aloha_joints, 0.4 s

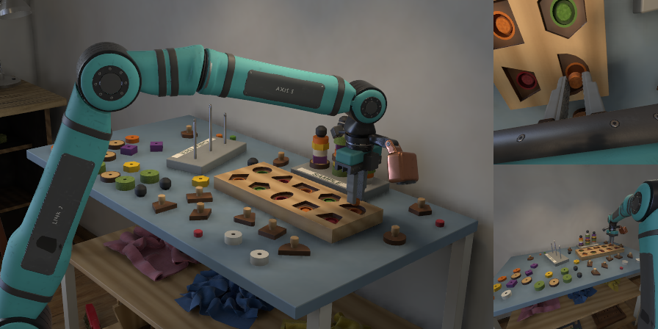R joints 3 17 86 0 77 61, 826 -45 885, -1 1 -100, 90 43 0, 19. Camera 119 -1397 1512, 29 89 -34, 95 -31 1
[0.060, 0.301, 1.501, 0.006, 1.341, 1.066, 0.17]

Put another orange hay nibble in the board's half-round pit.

[0.058, 0.300, 1.512, -0.001, 1.322, 1.079, 0.15]
